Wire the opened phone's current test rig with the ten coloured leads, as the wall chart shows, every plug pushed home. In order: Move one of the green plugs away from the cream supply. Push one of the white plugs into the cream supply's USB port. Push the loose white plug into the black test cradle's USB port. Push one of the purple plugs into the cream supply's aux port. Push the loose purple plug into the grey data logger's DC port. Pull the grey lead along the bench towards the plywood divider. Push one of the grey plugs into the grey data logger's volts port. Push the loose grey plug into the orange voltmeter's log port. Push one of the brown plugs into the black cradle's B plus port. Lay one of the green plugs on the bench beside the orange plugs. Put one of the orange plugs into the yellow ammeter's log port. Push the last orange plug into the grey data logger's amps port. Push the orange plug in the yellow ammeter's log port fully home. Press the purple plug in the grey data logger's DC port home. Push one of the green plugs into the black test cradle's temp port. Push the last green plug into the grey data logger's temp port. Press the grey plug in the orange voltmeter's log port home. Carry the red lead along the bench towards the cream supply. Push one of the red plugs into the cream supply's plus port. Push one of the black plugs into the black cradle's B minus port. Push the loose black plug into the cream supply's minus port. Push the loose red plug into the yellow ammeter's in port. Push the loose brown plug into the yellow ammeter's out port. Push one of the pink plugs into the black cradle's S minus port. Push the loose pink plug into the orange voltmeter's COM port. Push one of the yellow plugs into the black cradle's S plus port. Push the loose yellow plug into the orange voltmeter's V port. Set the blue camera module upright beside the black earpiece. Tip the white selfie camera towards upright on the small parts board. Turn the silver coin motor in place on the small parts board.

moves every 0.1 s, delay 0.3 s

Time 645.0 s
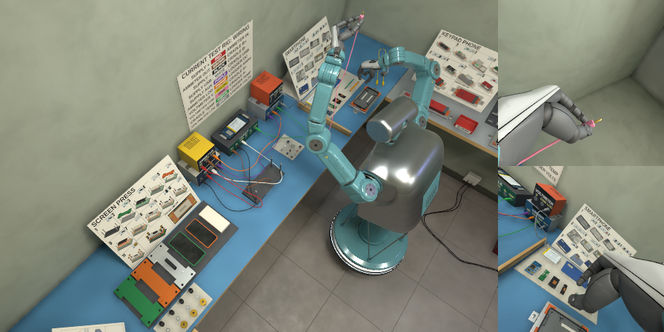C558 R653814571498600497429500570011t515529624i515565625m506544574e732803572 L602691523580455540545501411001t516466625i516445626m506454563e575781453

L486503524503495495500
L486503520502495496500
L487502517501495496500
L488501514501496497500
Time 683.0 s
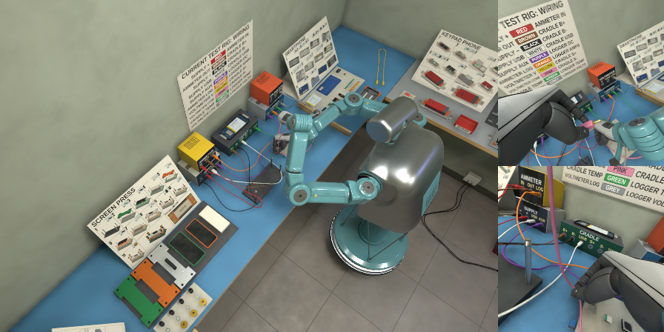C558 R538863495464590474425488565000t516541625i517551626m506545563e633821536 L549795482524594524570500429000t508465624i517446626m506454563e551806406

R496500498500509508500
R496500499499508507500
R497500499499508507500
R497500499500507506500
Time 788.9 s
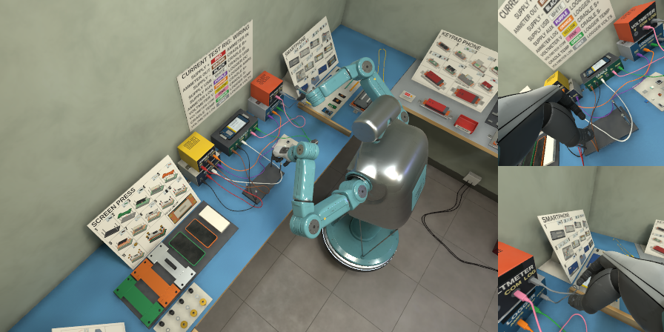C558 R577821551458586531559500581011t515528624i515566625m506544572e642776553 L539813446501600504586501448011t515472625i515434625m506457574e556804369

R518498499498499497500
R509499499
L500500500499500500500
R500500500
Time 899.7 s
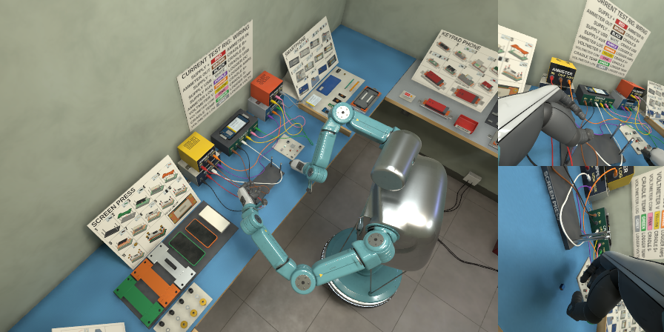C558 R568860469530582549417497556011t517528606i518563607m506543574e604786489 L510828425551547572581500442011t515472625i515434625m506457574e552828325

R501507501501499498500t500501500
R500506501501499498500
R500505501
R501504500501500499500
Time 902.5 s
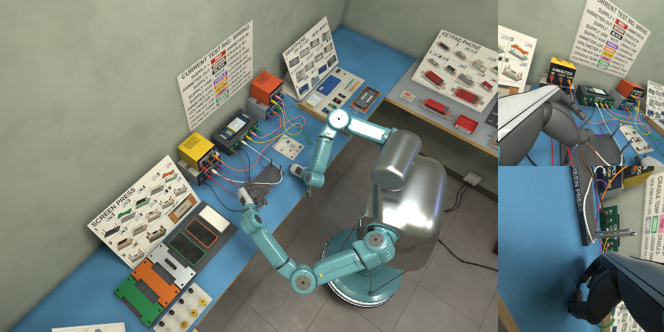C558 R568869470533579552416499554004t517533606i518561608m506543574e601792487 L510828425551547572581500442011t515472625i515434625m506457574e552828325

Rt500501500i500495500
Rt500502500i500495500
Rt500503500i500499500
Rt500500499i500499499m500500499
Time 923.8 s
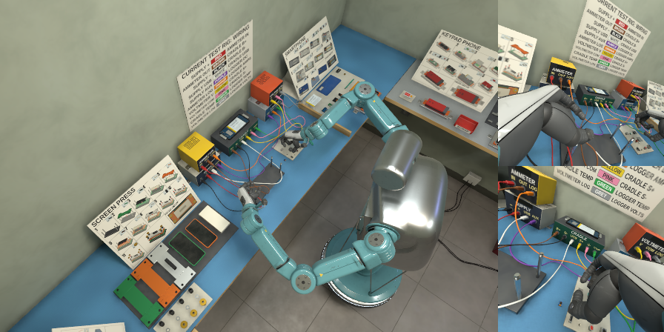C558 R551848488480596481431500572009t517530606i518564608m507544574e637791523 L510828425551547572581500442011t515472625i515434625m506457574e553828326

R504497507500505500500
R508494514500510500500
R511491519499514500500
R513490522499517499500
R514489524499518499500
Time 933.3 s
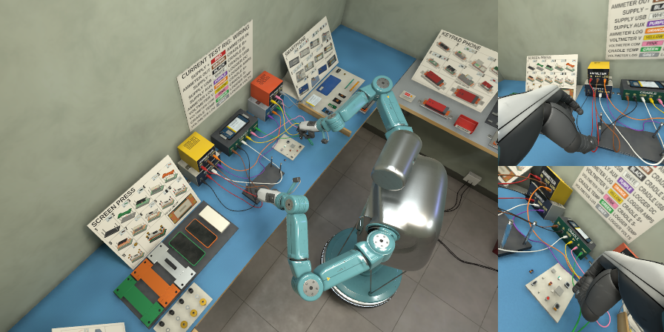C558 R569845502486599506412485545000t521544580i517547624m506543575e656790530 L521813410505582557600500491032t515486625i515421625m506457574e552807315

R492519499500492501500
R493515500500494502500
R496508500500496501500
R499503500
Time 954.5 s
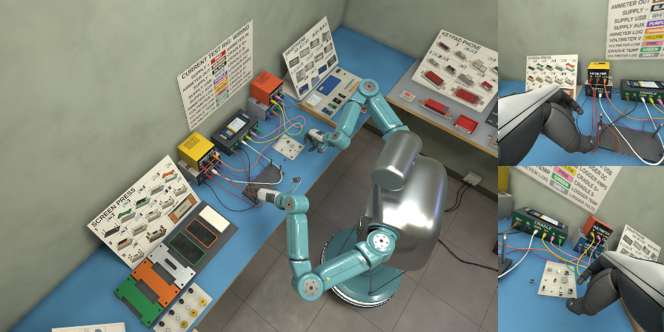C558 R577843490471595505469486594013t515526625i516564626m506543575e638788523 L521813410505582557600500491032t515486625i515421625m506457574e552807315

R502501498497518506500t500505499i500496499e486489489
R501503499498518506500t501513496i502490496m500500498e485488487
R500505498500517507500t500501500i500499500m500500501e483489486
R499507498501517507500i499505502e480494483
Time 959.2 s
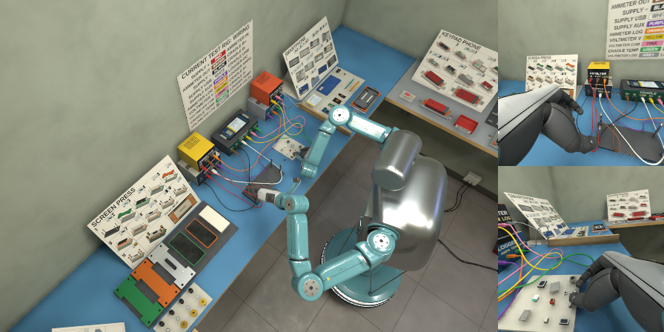C558 R570864495456567560580498560006t515532624i515561625m506544574e605793493 L522813410505582557600500491032t515486625i515421625m506457574e552807315

Rt500502500i500497500
Rt500504500i501495500
R500500501i501495500
Rt500504500i501494500
Rt499504500i500495500
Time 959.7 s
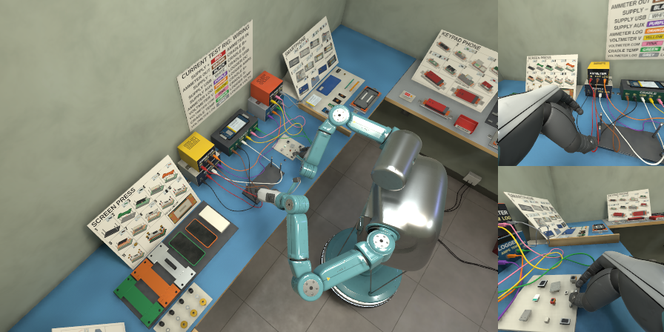C558 R569864496456567560580499560002t516534624i516558626m506543574e605793493 L522813410505582557600500491032t515486625i515421625m506457574e552807315

Rt499502500i500494499
Rt500503499i501496498m500500499
Rt500504498i501496498m500500497
Rt501507498i501495498
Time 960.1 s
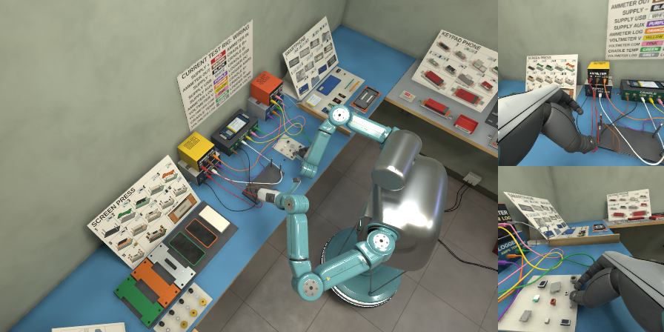C558 R570864496456567560580499560000t515535625i516555626m506543574e605793493 L522813410505582557600500491032t515486625i515421625m506457574e552807315

Rt500507498m500500497
Rm500500497
Ri501494499m500500497
Rm500500497
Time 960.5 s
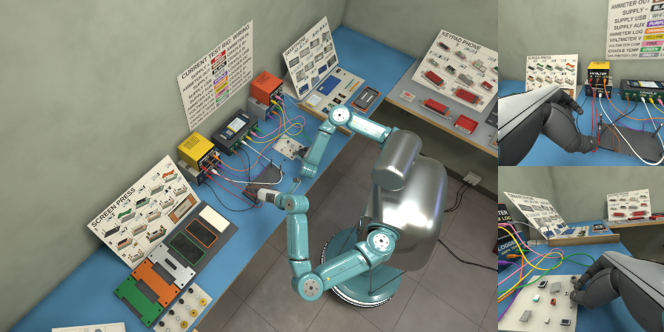C558 R570864496456567560580499560000t516537624i517554625m506544571e605793493 L522813410505582557600500491032t515486625i515421625m506457574e552807315

Rm500500497
Rt500506498
Rt500507498i500494497m500501498
Rm500501498
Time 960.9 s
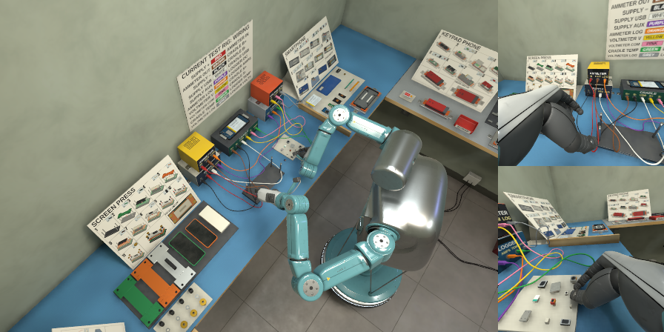C558 R570864496456567560580499560000t516537624i517553626m506544567e605793493 L522813410505582557600500491032t515486625i515421625m506457574e552807315

hold
Ri501494498
hold
hold
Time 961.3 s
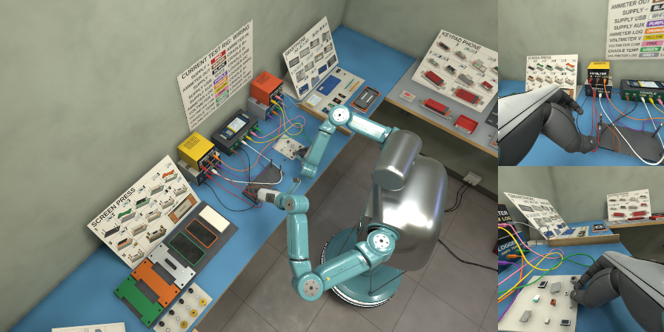C558 R570864496456567560580499560000t516537624i516553625m506545565e605792493 L522813410505582557600500491032t515486625i515421625m506457574e552807315

R500501500
R500500500
hold
R500500500
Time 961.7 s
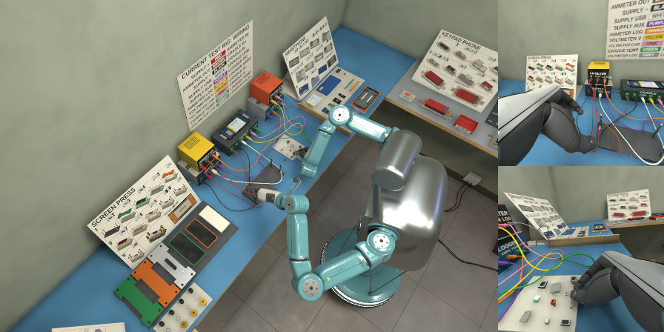C558 R570864496456567560580499560000t516538624i517552625m506545565e605792493 L522813410505582557600500491032t515486625i515421625m506457574e552807315

R500499500
hold
R500499500
R500499500t500502500i501498500
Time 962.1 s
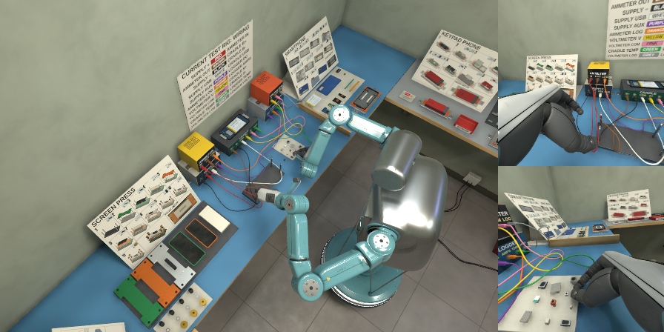C558 R570863496456567560580499560000t516539623i517551625m506545565e605792493 L522813410505582557600500491032t515486625i515421625m506457574e552807315

Rt500497501i500501501m500499509
Rt499500500i500499500
Rt500503500i500497499m500499505
Rt500504499m500500499
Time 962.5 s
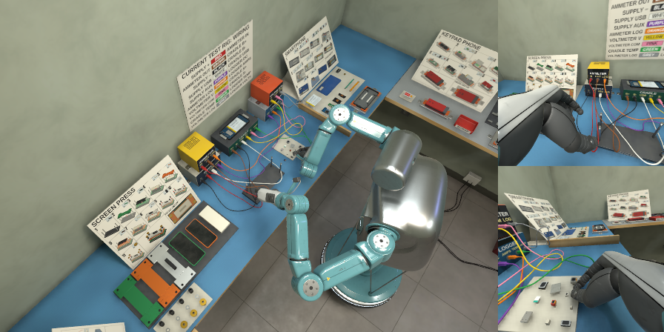C558 R570863496456567560580499560000t516539624i517552625m506544567e605792494 L522813410505582557600500491032t515486625i515421625m506457574e552807315

R500499500m500500497
R501496499i500497499m500500497
R503492496
R505490493m500500498
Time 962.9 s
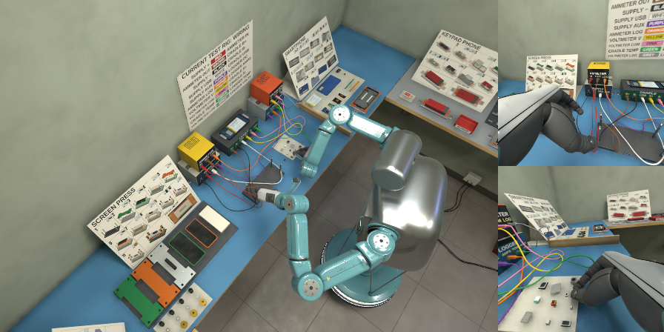C558 R570863496456567560580499560000t515539624i517551625m506543571e605792494 L522813410505582557600500491032t515486625i515421625m506457574e552807315

R506490491t500503499
R506491490t500504499i501496499
R506493491t500505499m500501499
R504496495i501495498m500501498
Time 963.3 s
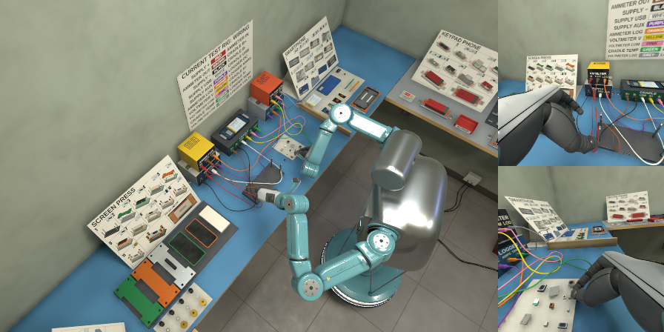C558 R571859493456567560580499560000t515539624i517551625m506543568e605789493 L522813410505582557600500491032t515486625i515421625m506457574e552807315

Rt501506499i501494498m500501498
Rt500503499i500497499
Ri500497499m500499500
Rt500503499i500496499m500499501
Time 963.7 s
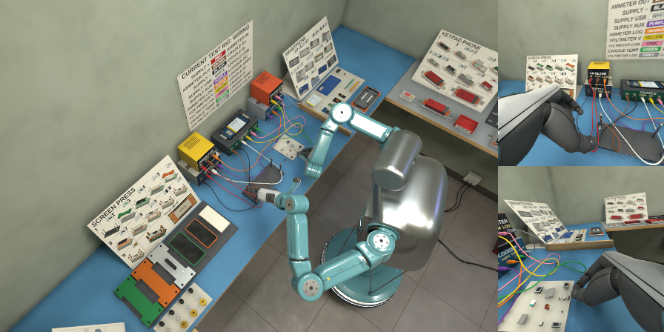C558 R573857491456567560580499560000t515540624i517551625m506545566e605788493 L522813410505582557600500491032t515486625i515421625m506457574e552807315

hold
Ri501497499m500500501
R499500501498500499500t500500499i500501500m500500503
R499500501496500497500t500495500i499508501m500500505
R498500503493500495500t500493500i498512501m500500506
R497500504491500493500i499509500
R497500505489499492500e507490507
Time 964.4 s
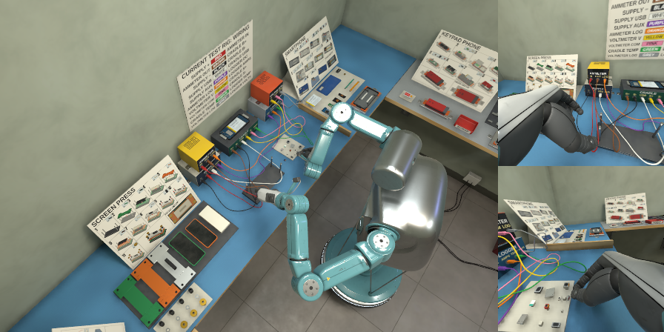C558 R573857491457569559580499560000t515539624i517552626m506544569e606788494 L522813410505582557600500491032t515486625i515421625m506457574e552807315

R497501505487499491500m500500501e508487507
R496501505486500491500e508493509
R496501505486500491500e508498511
R496501505488499491500
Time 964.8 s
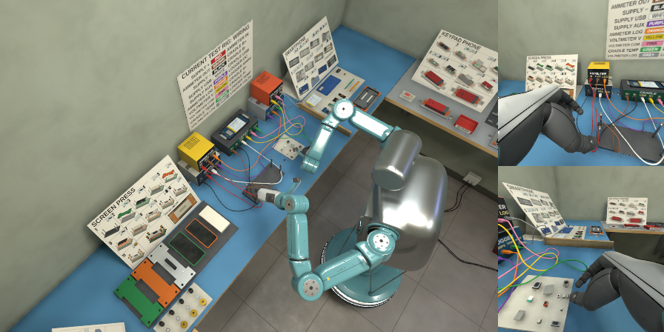C558 R572858492466582546579499561005t515533624i516561626m506544574e609784497 L522813410505582557600500491032t515486625i515421625m506457574e552807315

R497501504491499493500
R498500503493500495500
R499500502496500497500
hold
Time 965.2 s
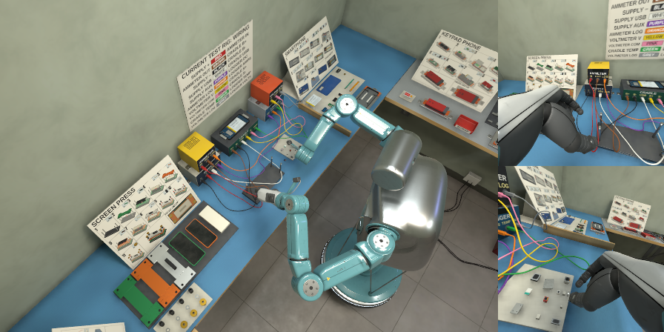C558 R571859494476592532579500561005t515532624i516561626m506544574e611784501 L522813410505582557600500491032t515486625i515421625m506457574e552807315

hold
R499502501
R498504502
R498506503
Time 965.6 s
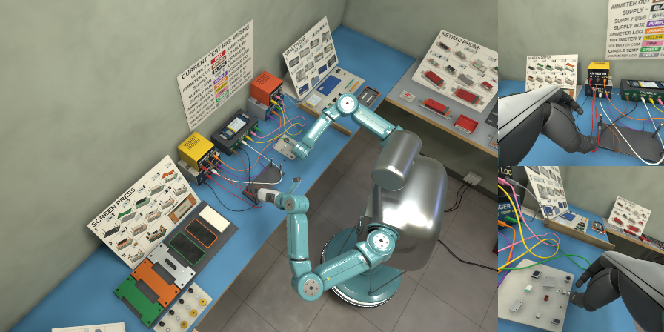C558 R571859494479594527579500561005t515532624i516561626m506544574e612785501 L522813410505582557600500491032t515486625i515421625m506457574e552807315

R498506503
R499505503
R499504502
R499504501
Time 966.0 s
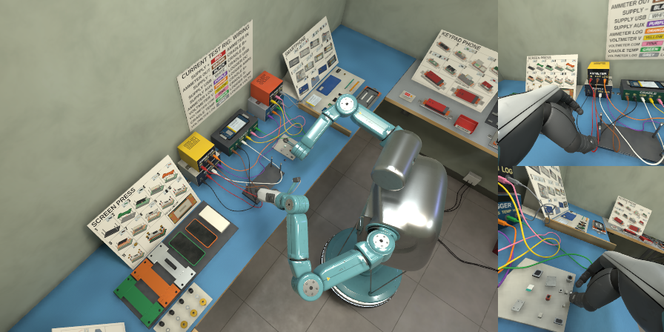C558 R570861495479594527579500561005t515532624i516561626m506544574e611786501 L522813410505582557600500491032t515486625i515421625m506457574e552807315

R499504501
R499504501
R499503501
R499503500
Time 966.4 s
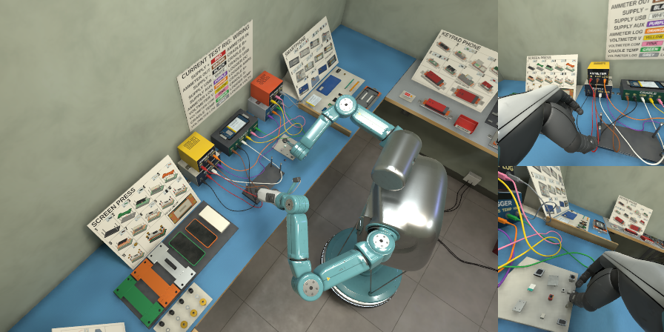C558 R569863496479594527579500561005t515532624i516561626m506544574e611787501 L522813410505582557600500491032t515486625i515421625m506457574e552807315

R500503500
R500502500
hold
hold
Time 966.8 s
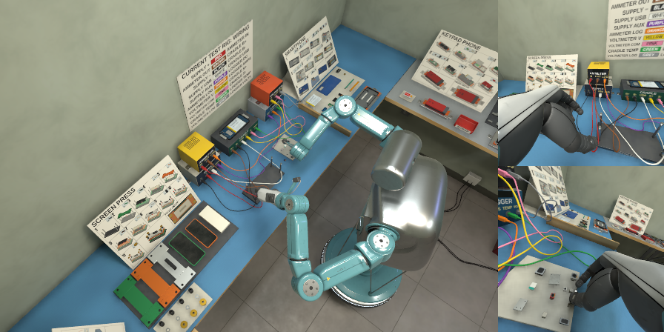C558 R569864496479594527579500561005t515532624i516561626m506544574e611788501 L522813410505582557600500491032t515486625i515421625m506457574e552807315

Rt500504500i500494500
R500502501
Rt500504500i501494500
Rt500505500i501493500
Rt500505500
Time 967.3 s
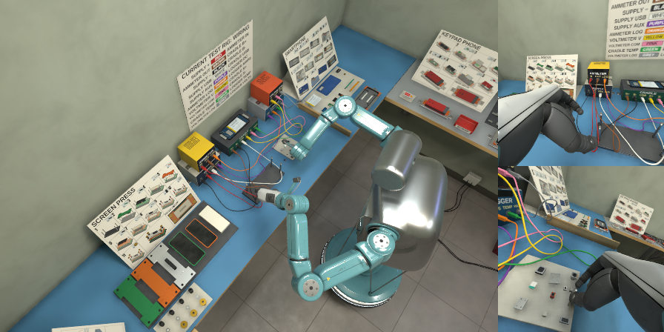C558 R569864496479594527579500561002t515534624i516558626m506544574e611788501 L522813410505582557600500491032t515486625i515421625m506457574e552807315

Rt500502499i500497499
Rt501506498i501495498m500500498
Rm500500497
Rt501508498i501495498m500500497
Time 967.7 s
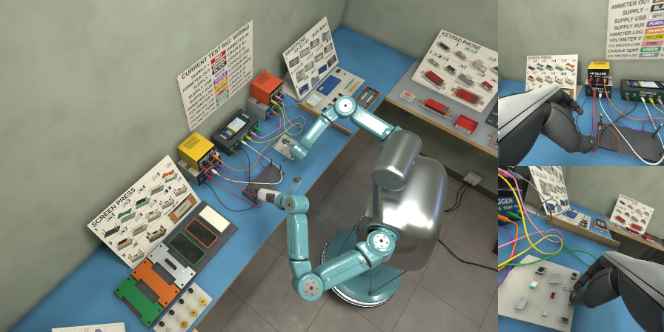C558 R569864496479594527579500561000t515534625i516554626m506544574e611788501 L522813410505582557600500491032t515486625i515421625m506457574e552807315

Rm500500497
hold
Rm500500497
hold
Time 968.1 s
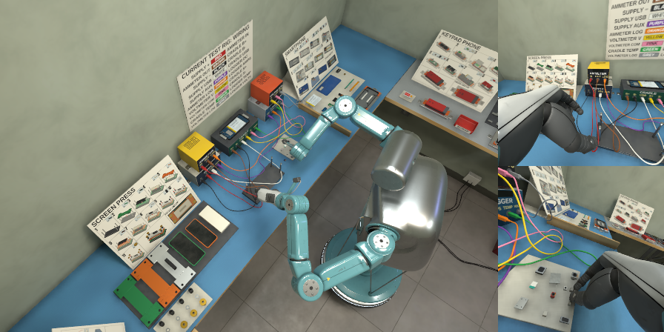C558 R569864496479594527579500561000t515534625i517553625m506544571e611788501 L522813410505582557600500491032t515486625i515421625m506457574e552807315

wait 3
R501501501
hold
R500500500
R500499500
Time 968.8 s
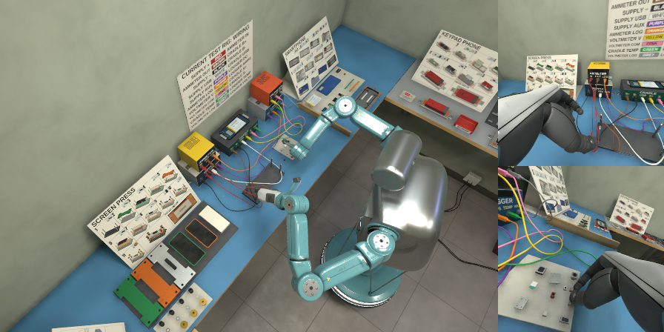C558 R569864496479594527579500561000t515534625i517553625m506544568e611788501 L522813410505582557600500491032t515486625i515421625m506457574e552807315

R500498499i500497499m500500499
R500498499
Rt500504499i500497500
hold
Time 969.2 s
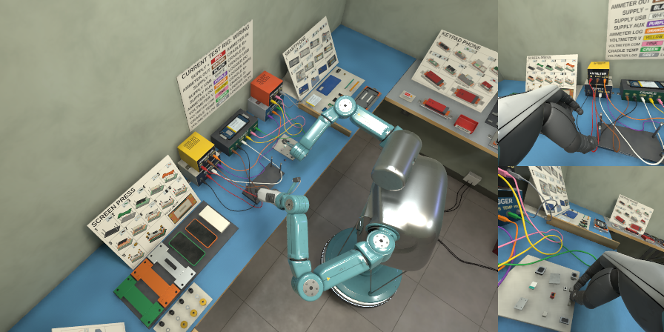C558 R569864496479594527579500561000t515536624i517553625m506544568e611788501 L522813410505582557600500491032t515486625i515421625m506457574e552807315

hold
Rm500500501
Ri501496499
R500499500
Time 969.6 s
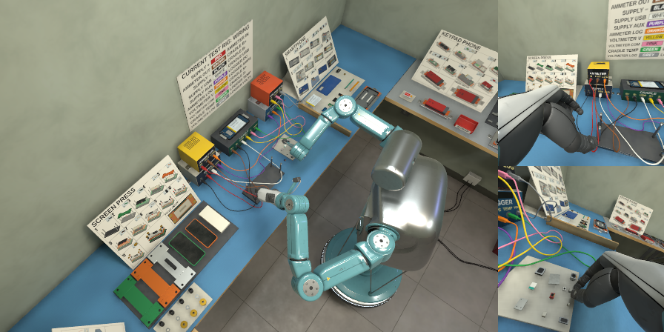C558 R569863496479594528579500561000t516539624i517552626m506544567e611787501 L522813410505582557600500491032t515486625i515421625m506457574e552807315

R500496500t500504499i501496498
R501494499i501496498
R502494498m500500499
R503495497i500496499
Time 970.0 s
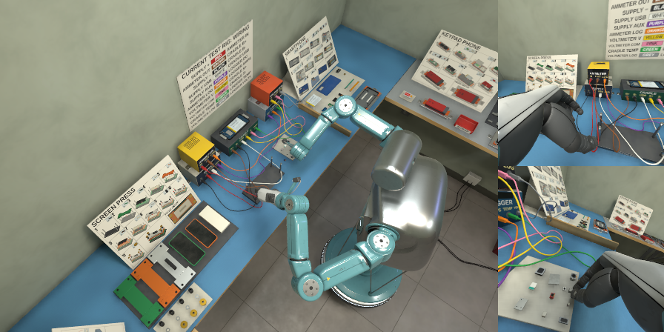C558 R569863496479594527579500561000t516539624i517550625m506544568e611787501 L522813410505582557600500491032t515486625i515421625m506457574e552807315

R504495496
R504495495
R503496495
hold
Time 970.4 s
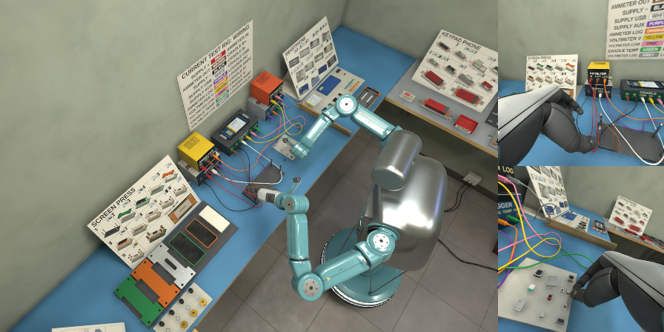C558 R570860495479594527579500561000t516539624i517551625m506544567e612786501 L522813410505582557600500491032t515486625i515421625m506457574e552807315

Rt500503499
R500500500
Rm500500501
hold
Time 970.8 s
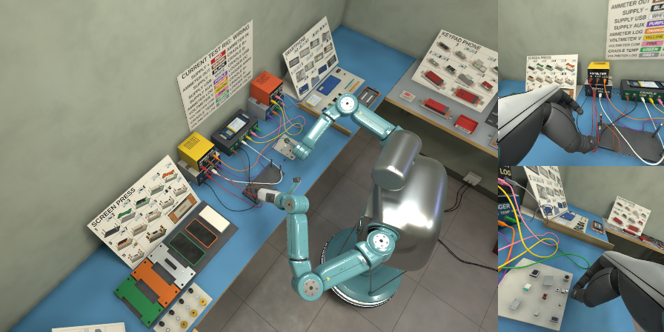C558 R571859493479594527579500561000t515539624i517550625m506544567e612785501 L522813410505582557600500491032t515486625i515421625m506457574e552807315

R499501503499500500500
R498502505499500501500
R497503507499499502500t500503499i501497499
R497503507499499502500
R498504505
R498504504499500501500
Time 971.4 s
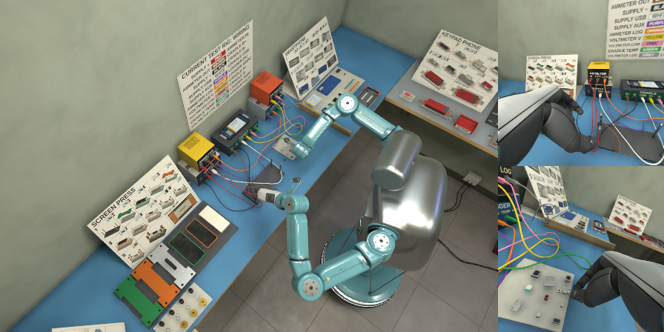C558 R570860495478594526579502562000t515539624i517550625m506544568e613785502 L522813410505582557600500491032t515486625i515421625m506457574e552807315

R499504502
R500503501
R500503501
R499503501
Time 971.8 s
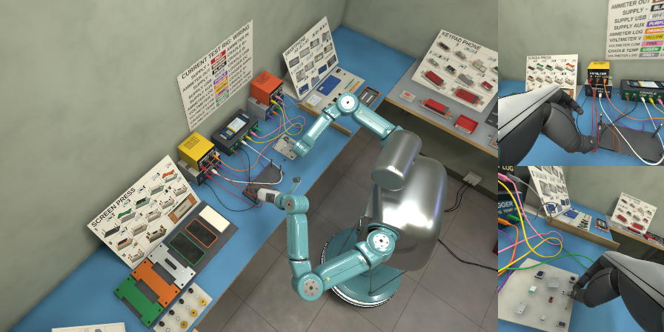C558 R569861496476594525578504562000t515539624i517550625m506544568e613786504 L522813410505582557600500491032t515486625i515421625m506457574e552807315

Ri500498499
R500501500
hold
hold
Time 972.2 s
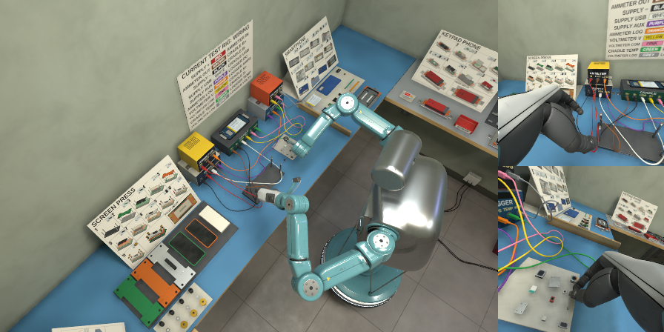C558 R569862497476594525578504562000t515539624i517550625m506544568e613787504 L522813410505582557600500491032t515486625i515421625m506457574e552807315

R500501500
hold
R500501500
hold
hold
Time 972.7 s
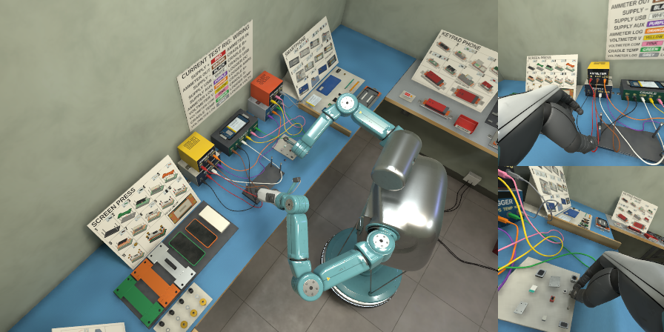C558 R569863497476594525578504562000t515539624i517551625m506544568e613787504 L522813410505582557600500491032t515486625i515421625m506457574e552807315

R500501500
hold
R500501500
Rt500503499i500496499
Rm500500499
Rt500504499
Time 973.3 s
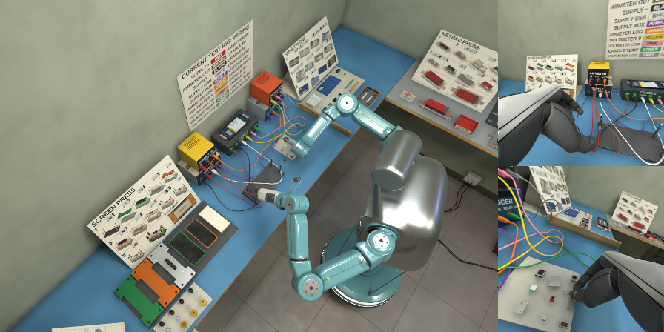C558 R569863497476594525578504562000t515539624i517551625m506544568e613787504 L522813410505582557600500491032t515486625i515421625m506457574e552807315

hold
R500501500
R500502500i501496499
hold
R499501499
Rt500505499i500496499
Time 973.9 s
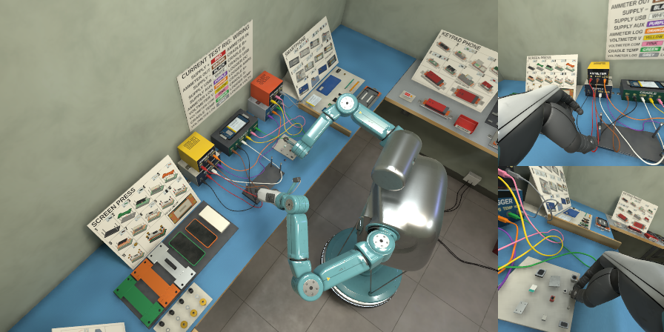C558 R569863497476594525578504562000t515539624i517550625m506544567e613787504 L522813410505582557600500491032t515486625i515421625m506457574e552807315

R498501498
R498502498
R497502497
R497502497
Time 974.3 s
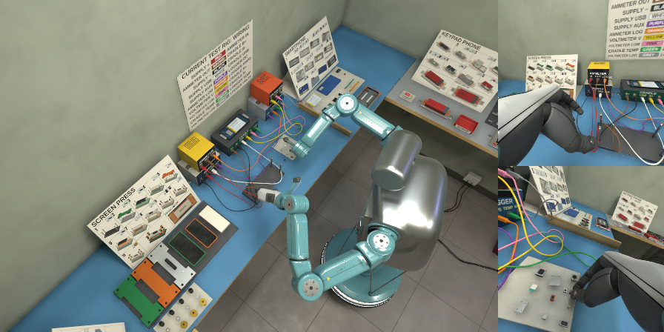C558 R569863496476594525579503562000t515539624i517550625m506544567e613787503 L522813410505582557600500491032t515486625i515421625m506457574e552807315

R497502497i501495498
R497502497
R496503496i501494498
R496503496
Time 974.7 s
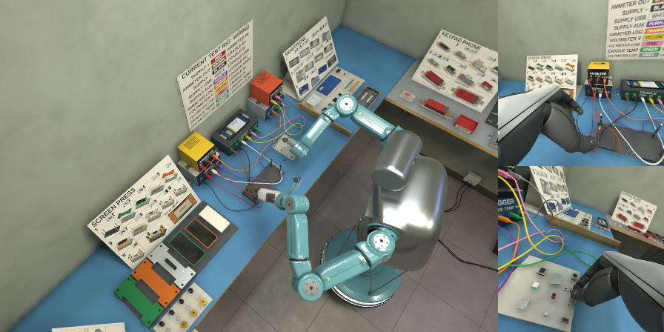C558 R568863496476594525579503562000t515540624i517551625m506544567e612787502 L522813410505582557600500491032t515486625i515421625m506457574e552807315

hold
R497504498
Ri501495498
Ri501495498
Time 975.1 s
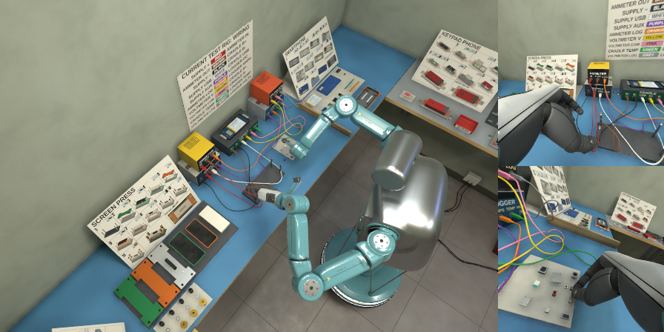C558 R568862495476594526579503562000t515540624i517551626m506544567e611787501 L522813410505582557600500491032t515486625i515421625m506457574e552807315

Rm500500501
hold
hold
R498504500t501503499
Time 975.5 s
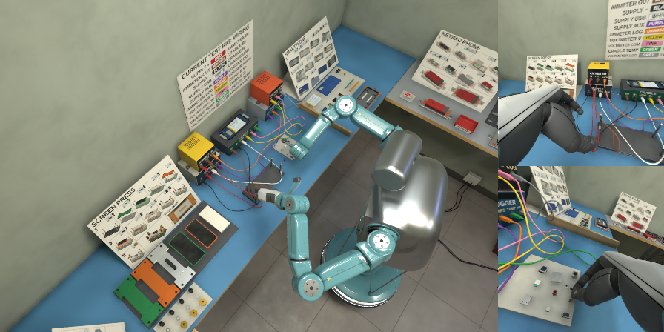C558 R567862494476594526579503562000t515540624i517551625m506544567e611787501 L522813410505582557600500491032t515486625i515421625m506457574e552807315

R499503500
R499502500i501495499
hold
R500501500t500503499
R500500500
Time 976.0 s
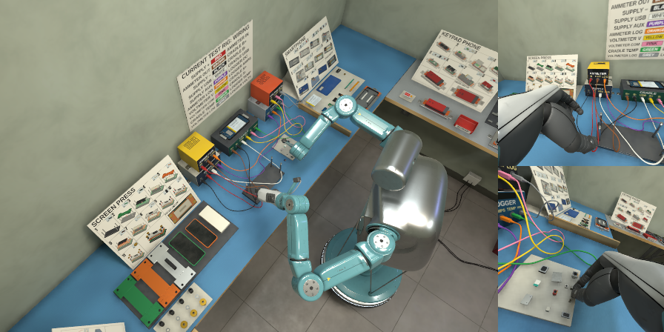C558 R567862494476594525579503562000t515540624i517551625m506544568e611787501 L522813410505582557600500491032t515486625i515421625m506457574e552807315

Rt500503499
R500499500
R500498500
R500497500t500503499i500497499
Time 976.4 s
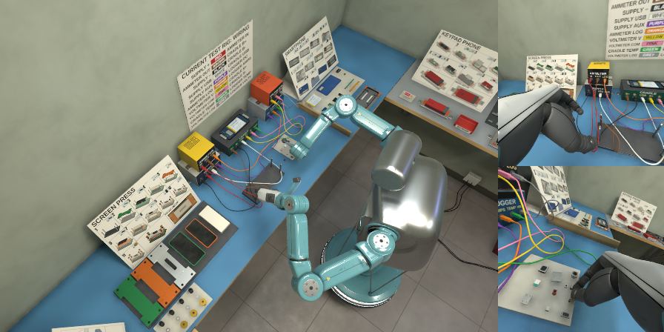C558 R567862494476594525578503562000t515539624i518551625m506544568e611787501 L522813410505582557600500491032t515486625i515421625m506457574e552807315

R501496500
R502495498
R504495496
R505495495
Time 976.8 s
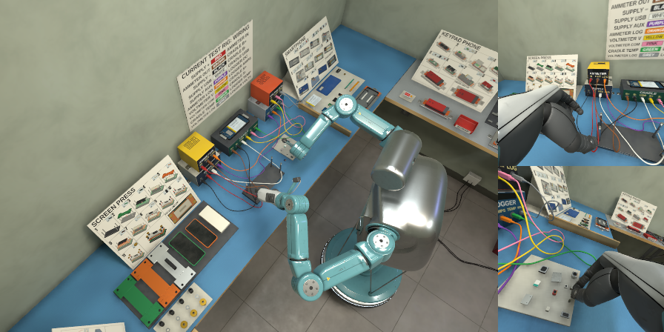C558 R567861494476594525578504562000t515539624i517551625m506544568e611786502 L522813410505582557600500491032t515486625i515421625m506457574e552807315

R505497495
R505499496
R503500497
hold
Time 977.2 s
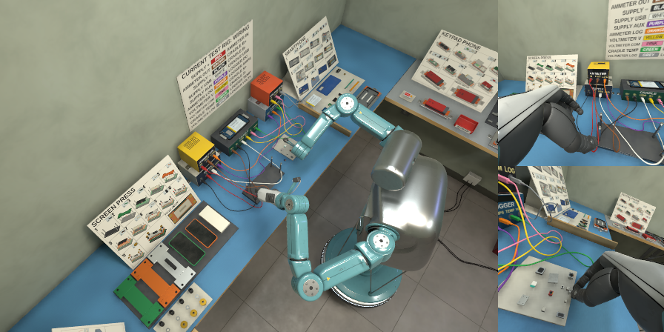C558 R569859492476594525578504562000t515539624i517551625m506544568e612785502 L522813410505582557600500491032t515486625i515421625m506457574e552807315

R500500500
hold
Rt500502499
hold
